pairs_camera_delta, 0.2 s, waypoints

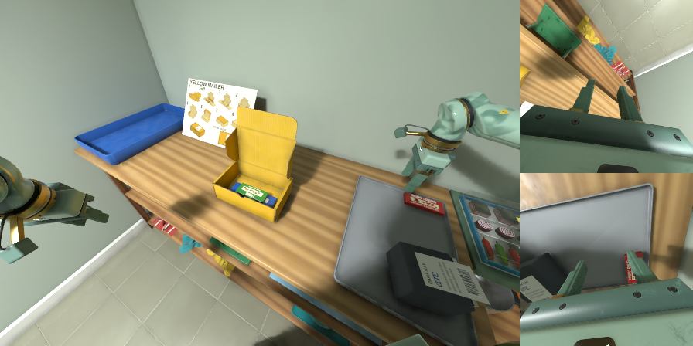R 456 21 532, 0 74 68, 46 -60 65, 70. L -404 111 415, -4 47 88, -99 11 -11, 40. Base. Head -13 42. Camera 517, 0 -74 -68

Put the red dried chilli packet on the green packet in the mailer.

R: position x=+53 y=-4 z=+11 rotation rx=+0.0 ry=+0.4 rz=+0.3 grip=+3 | L: position x=+0 y=+0 z=+0 | base forward=+0 left=+0 turn_left=+0.0
